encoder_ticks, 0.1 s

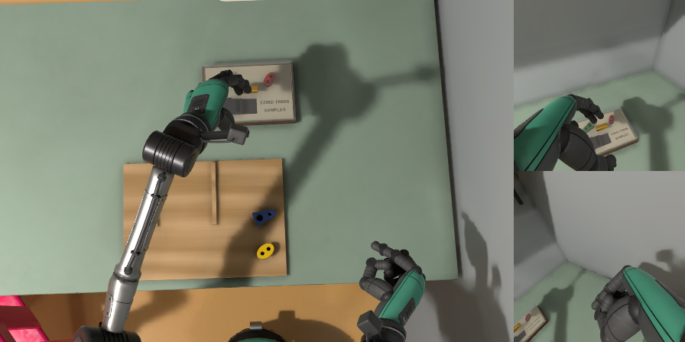R joints 46 -1 -79 96 -3 -60 120, 391 286 201, 9 80 -59, 99 -12 0, 0, tips 21 44 80, 17 48 124, 6 44 74, -10 40 66, -22 39 60. L joints -19 25 53 109 40 -65 35, 339 604 154, 43 -23 -87, -49 -87 -1, 60, tips 15 -9 124, 24 -84 125, 7 -84 125, -10 -40 66, -21 -39 59. Torso joints 340. Base. Camera 177 302 1352, 10 16 -98, 85 -53 0
2567,2042,1154,3138,2011,1364,3413,0,21,44,80,17,48,124,6,44,74,-10,40,66,-22,39,60,1834,2334,2646,3287,2506,1305,2441,60,15,-9,124,24,-84,125,7,-84,125,-10,-40,66,-21,-39,59,340,0,0,2048

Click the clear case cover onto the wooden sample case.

2567,2041,1154,3136,2011,1364,3413,0,21,44,80,17,49,124,6,44,74,-10,40,66,-22,39,61,1817,2293,2685,3316,2573,1315,2418,60,15,-9,124,24,-84,125,7,-84,125,-10,-40,65,-21,-39,59,340,0,0,2048
